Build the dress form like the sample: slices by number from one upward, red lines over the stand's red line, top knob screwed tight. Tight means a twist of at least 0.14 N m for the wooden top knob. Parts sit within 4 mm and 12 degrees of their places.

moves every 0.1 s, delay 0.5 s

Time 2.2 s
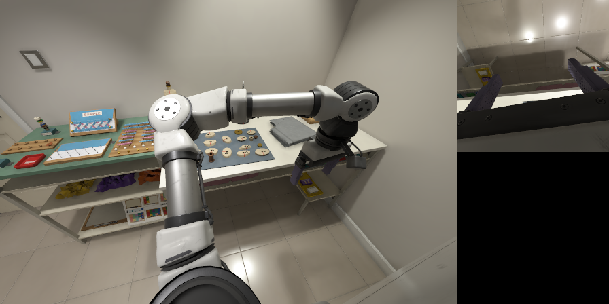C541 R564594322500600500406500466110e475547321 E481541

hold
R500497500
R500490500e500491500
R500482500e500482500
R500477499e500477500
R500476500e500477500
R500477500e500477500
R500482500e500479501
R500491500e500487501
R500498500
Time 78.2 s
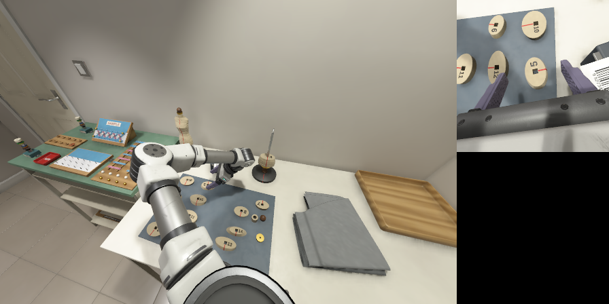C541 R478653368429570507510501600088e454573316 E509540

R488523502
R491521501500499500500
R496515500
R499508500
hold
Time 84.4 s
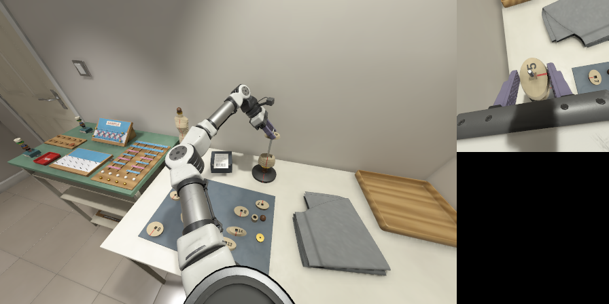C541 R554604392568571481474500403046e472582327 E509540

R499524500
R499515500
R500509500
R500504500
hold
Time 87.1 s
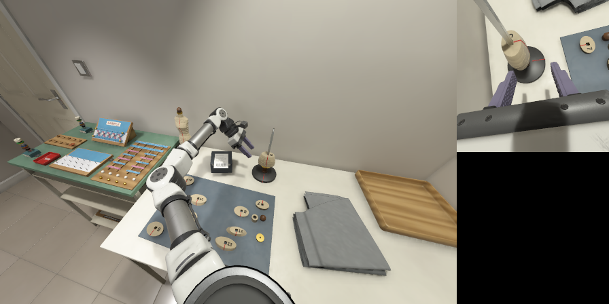C541 R527627388567571479470500405057e457596318 E509540

R452514482500502500500e480501479
R452513483500503500500e483500480
R451512483500503500500e486503482
R451514483499503501500
R451513483499502501500
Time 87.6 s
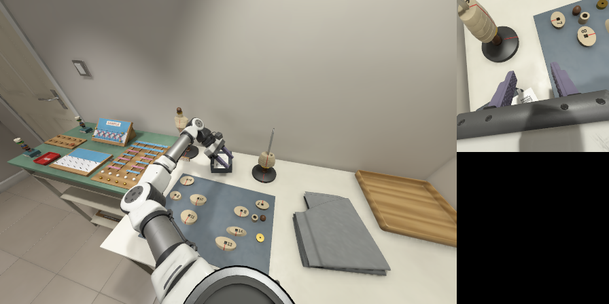C541 R501635378567570476466500406057e443602306 E509540

R452513483500502500500e488494486
R451513483500503500500e489488488
R451513484500503500500e491484492
R452513484500503501500e494489493
R454512484e496493496
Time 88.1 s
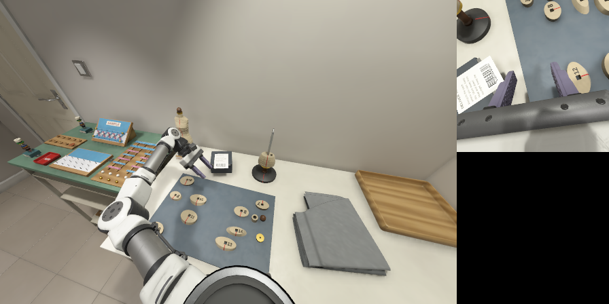C541 R475642368566570473462500408057e434604295 E509540

R460511486500502500500e498492499
R467510488500502500500e500495500
R478506492e500498501
R487504495
R494502498
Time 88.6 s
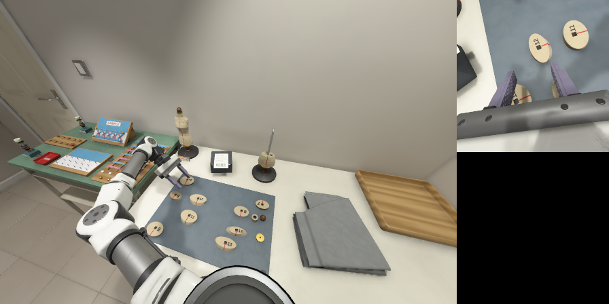C541 R448649359564570470458500409057e429599289 E509540

hold
hold
R503504499
R506510497
R509519495
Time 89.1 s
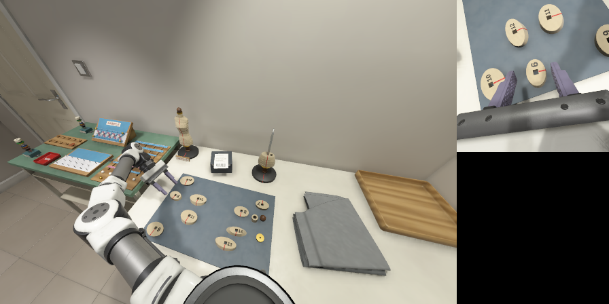C541 R435653354564570469456500410057e429597289 E509540

R510524495
R508521497
R504515498
R501507499
R500502500
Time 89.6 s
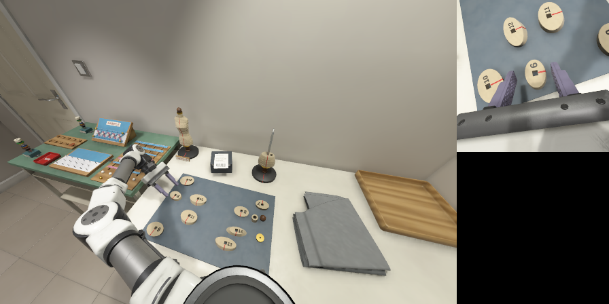C541 R437656353564570469456500410057e428598288 E509540

hold
hold
R500500500500500500460
R500500500500500500460
R500500500500500500460
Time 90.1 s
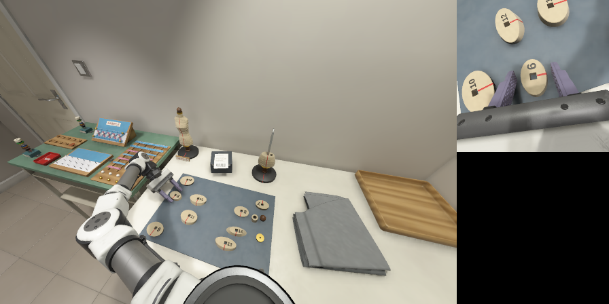C541 R440664352564570469456500410057e428603286 E509540

hold
R500500500500500500460
R500500500500500500460
R500499500500500500490
R500494500500500500490
R501487500500500500490
R506479502
R512473504500499500500
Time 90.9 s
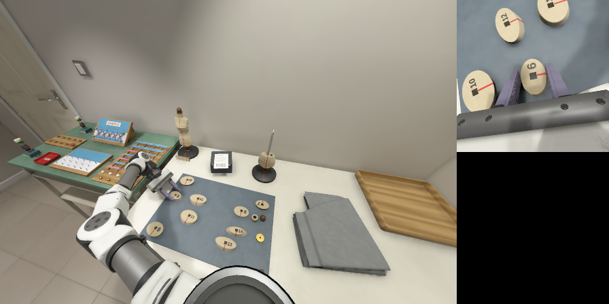C541 R440664352564570469456500410042e429603286 E509540

R525470509
R537470513500498500500
R543470514
R543470515500498499500
R543470515500498499500
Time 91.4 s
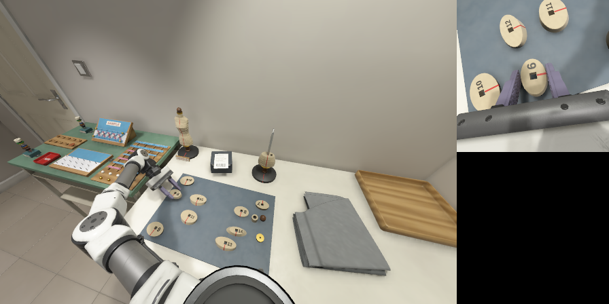C541 R441659352564571469456500410042e428601285 E509540

R543469515500498499500e505484511
R543469514e507483514
R542468514500498500500
R541467514
R540467513
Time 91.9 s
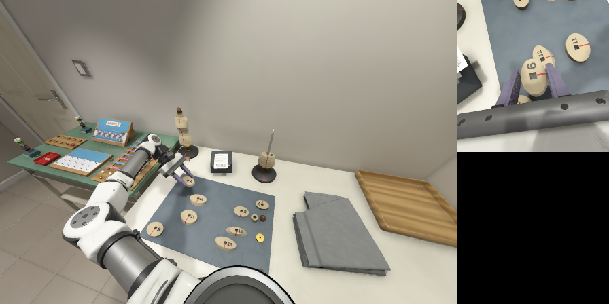C541 R459643359564571471459500409042e427595287 E509540

R541466514500499499500
R541466514500498499500
R541466514500498500500
R541467514500498500500
R541467514
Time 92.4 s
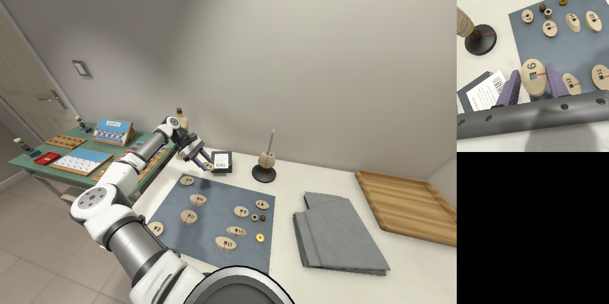C541 R482625367565571473461500408042e431586294 E509540

R541467514500498499500e523481520
R542467514500498499500e524480517
R542469514500498500500
R543471515500498500500
R545475516501497500500
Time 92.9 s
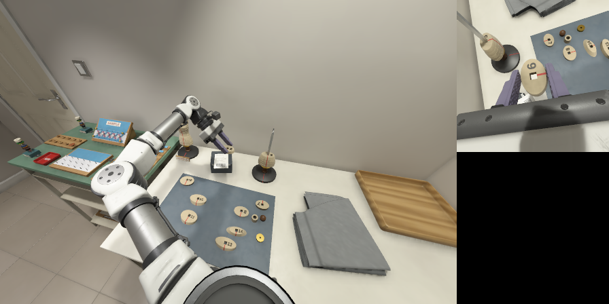C541 R505607375566571474464500407042e440578305 E509540

R547482516501497500500
R547491515500497500500
R540504514500496500500
R532513512
R521510508500498499500
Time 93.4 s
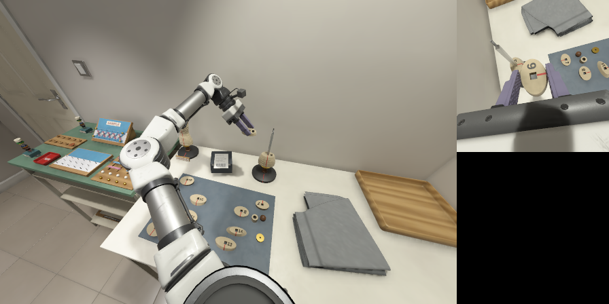C541 R527589383567570476467499406042e455568316 E509540

R513502504500498500500
R506499502
hold
hold
hold
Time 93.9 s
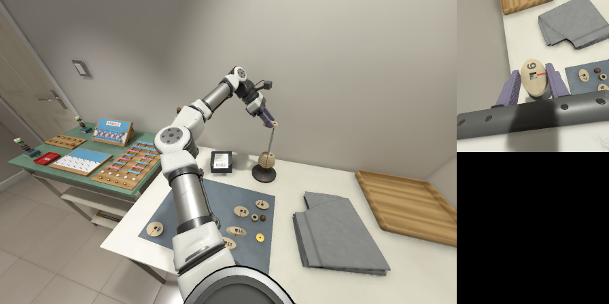C541 R550587391568571480472500404042e471566324 E509540

hold
hold
R499500499
hold
hold
hold
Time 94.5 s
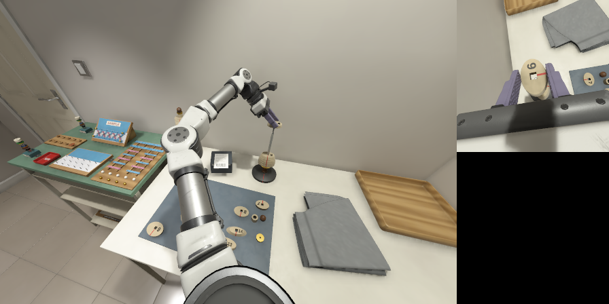C541 R553588392568571481474500404042e473566325 E509540

R501505501
R501511501500499500500
R501515500e494505498
R500517500e495505499
R500518500
R500519500
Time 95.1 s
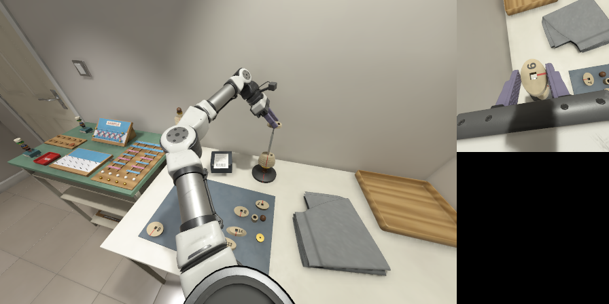C541 R553588392568571481474500404042e473566325 E509540

R500524500
R500531500
R500537500
R500542500
R500543500
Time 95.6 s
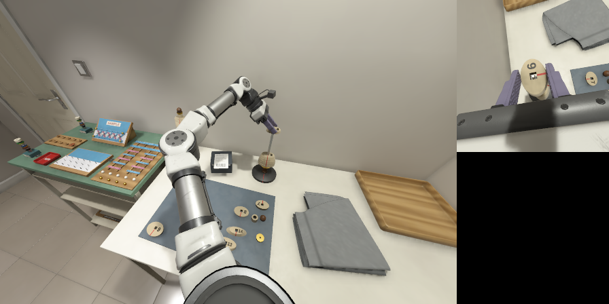C541 R554596392568571482475500403042e471569325 E509540

R500541500
R500531500
R500521500
R500513500
R500508500
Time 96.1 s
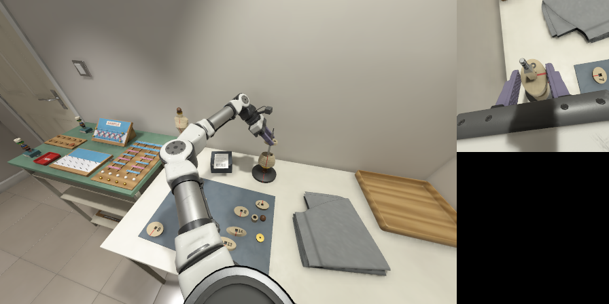C541 R554613392568571482475499403042e469579325 E509540

R500504500
hold
hold
R500501500500500500513
hold
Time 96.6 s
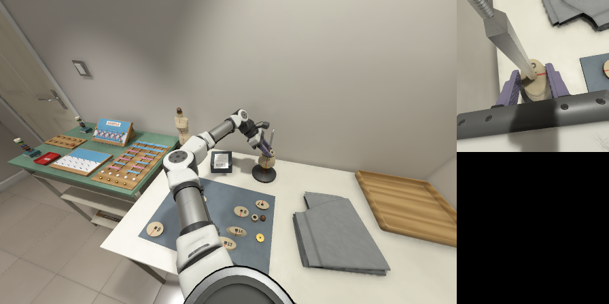C541 R554629392568571482475500403042e468587325 E509540

hold
hold
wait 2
R498497501e499495499
R494492502
R487484503
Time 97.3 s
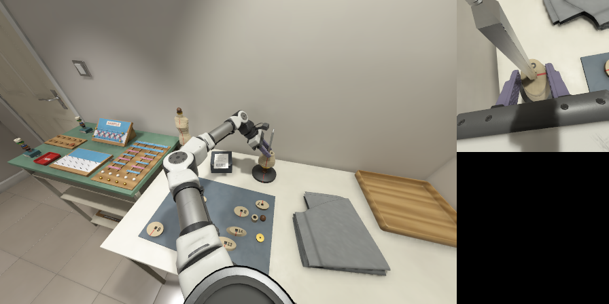C541 R553629392568571482475500403044e468587325 E509540

R480477504
R475478499
R473488489
R475502477
R479515464
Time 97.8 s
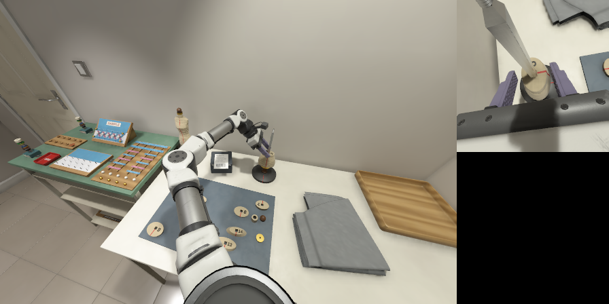C541 R552628393568571482475500403055e468586325 E509540

R486524457e461510472
R493528454e466510472
R499530454500501500500e474511477
R502532455500502500500e478512478
R504533456
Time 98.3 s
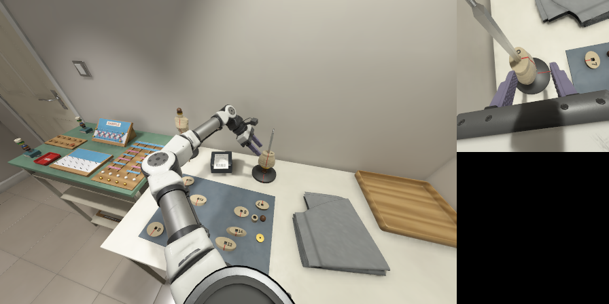C541 R539622386568571482475500403055e457583319 E509540

R505533458499501500500
R503531461499502500500
R501526466
R499519474
R498512484
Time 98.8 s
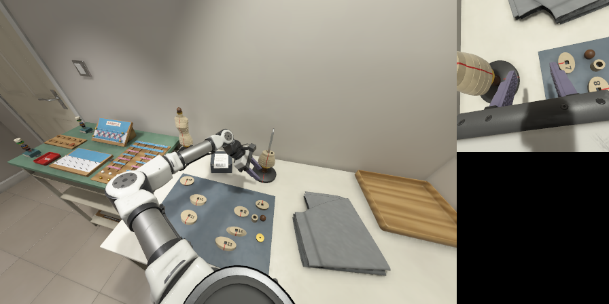C541 R537638362568571482474500404055e440588305 E509540

R498506491
hold
hold
hold
hold
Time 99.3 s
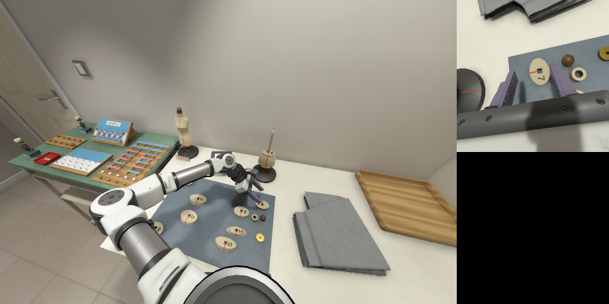C541 R538652344568571480472500404055e433595296 E509540

hold
R501501501
hold
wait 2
R502504499
R506510498
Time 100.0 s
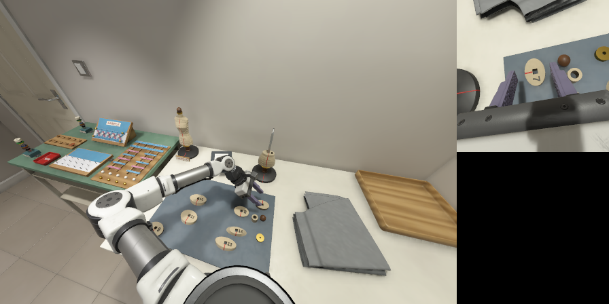C541 R538653342568571480472500404055e432595295 E509540

R510518497
R511524496
R508521497
R504515498
R501507500
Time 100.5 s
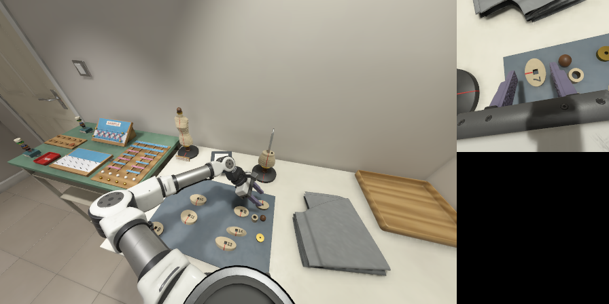C541 R538654342568571480472500404055e433596295 E509540

hold
hold
R499500500500500500460
R500500500500500500460
R500500500500500500460
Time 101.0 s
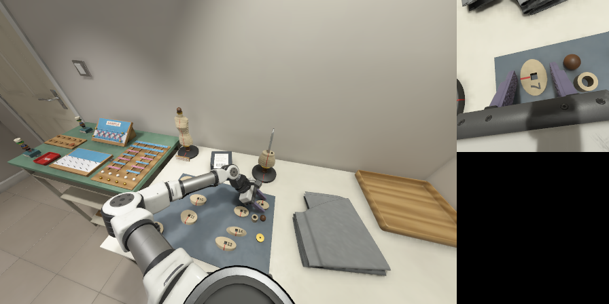C541 R542664341568571480472500404055e435601297 E509540

R500500500500500500460
R500500500500500500490
R500500500500500500490
R500499500500500500490
R500494500
R500487500500499500500
R500477503500492500500
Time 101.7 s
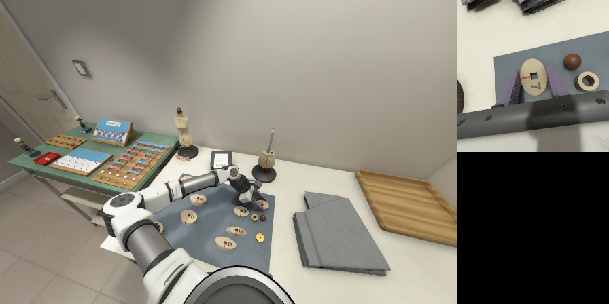C541 R542664341568571480472500404041e435601297 E509540

R501470506500483500500
R503467511500474500500
R503467516500469500500
R503467518500469499500e500434496
R503467518500470499500e512420500
R504471515500474500500e525416503
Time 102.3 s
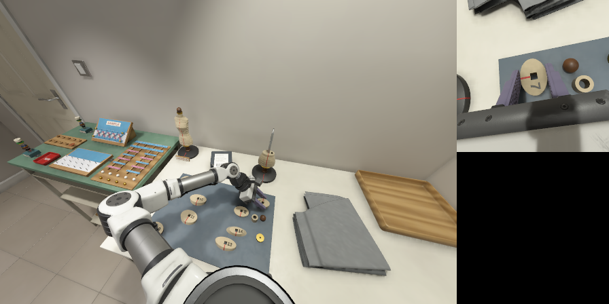C541 R542659342568571483477500403041e434597296 E509540

R504475512500479500500e529429501
R503477511500482499500e518460498
R503478511499482499500e500496498
R503471516500477500500e488525502
R503462522500470500500e492532510
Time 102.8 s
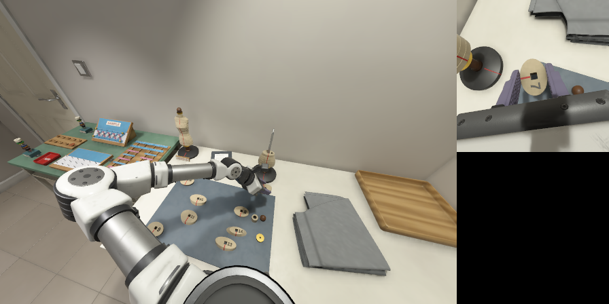C541 R544641350567571521530500404041e433567293 E509540

R502457525501466499500e506526520
R503456524501465499500e520505526
R503458523500465500500e531498532
R503460523500465500500e538495534
R503463522500466500500e544494534
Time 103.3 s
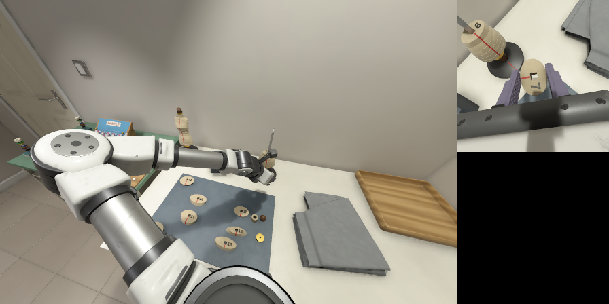C541 R546627357554571544563500422041e439552294 E509540

R503465522500466500500e549492532
R503469521500466501500e552494530
R503474520500466501500e555489524
R503479520500466501500e555486518
R503484519500466500500e555484513
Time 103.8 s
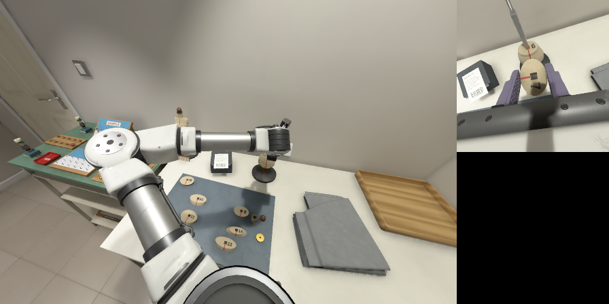C541 R547604369518571569597500475041e449556308 E509540

R502490518500466500500e554488510
R502495518500467500500
R502502517500467500500
R501508515499468500500e553499503
R501509512500471500500e549492496
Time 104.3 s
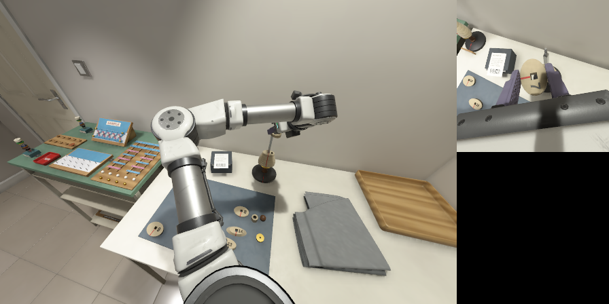C541 R548588381473570566593500538041e477552322 E509540

R501505509501476500500e544494495
R500502506500483500500e533497495
R500500504500490500500e521498496
R500499502501495500500e510498497
R500499501
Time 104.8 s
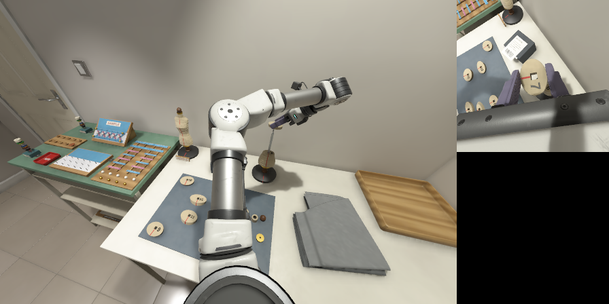C541 R549587390439571536552501585041e506550326 E509540

hold
hold
R500505500
R500511500500499500500
R500515500
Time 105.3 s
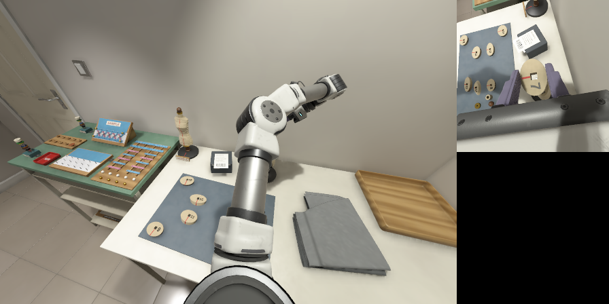C541 R550588393431571518525500597041e521548324 E509540

R500516500
R500517500
R500518500
R500522500
R500526500
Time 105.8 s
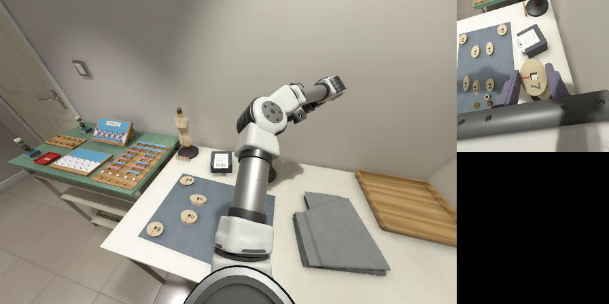C541 R550590393431571517525500597041e521549324 E509540

R500533500
R500539500
R500540500
R500537500
R500529500
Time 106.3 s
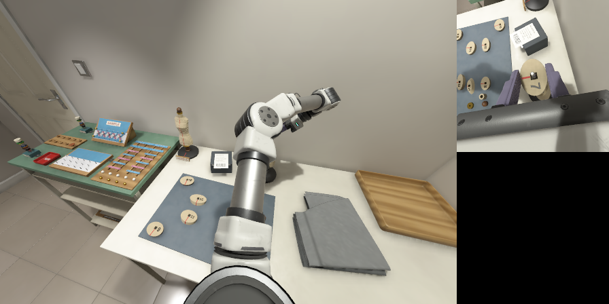C541 R550599393431570517524500597041e520552326 E509540

R500520500
R500512500
R500508500
hold
hold
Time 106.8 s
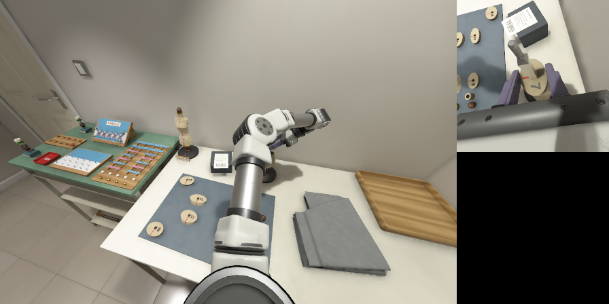C541 R549619393431570517524500597041e519561329 E509540

R500501500500500500518
hold
hold
hold
hold
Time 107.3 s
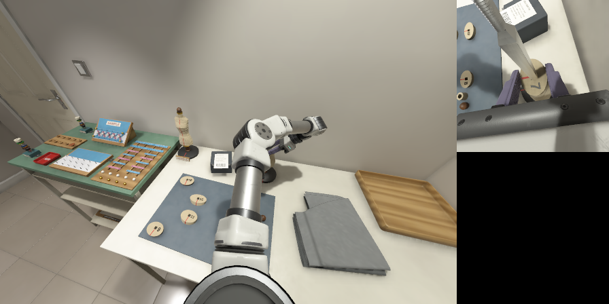C541 R549626393431570517524500597041e520565330 E509540

hold
R501499500
R504495499
R509489498
R514482496499501500500
R517478495499503500500
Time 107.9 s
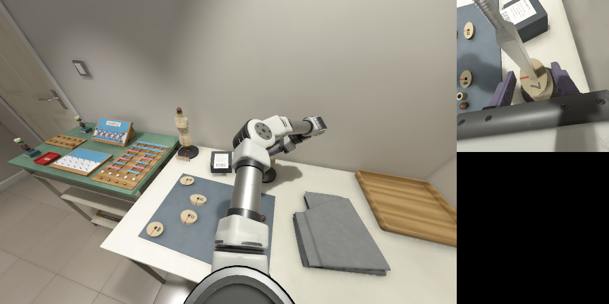C541 R549626393431570517524500597059e520565330 E509540

R514480494500511500500
R509485492500521500500
R503490490500528500500
R500493489500532500500
R497497487500533500500e451480494
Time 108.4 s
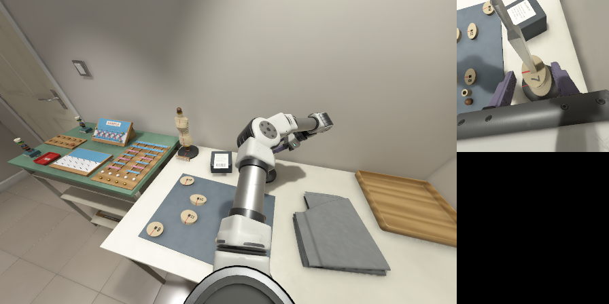C541 R554620392431571518526501597059e522563329 E509540

R495499485499534500500e444496497
R493501485499534500500e438512499
R492503485500533499500e435524498
R490504485500533499500e435524492
R489505485500533500500e439513484
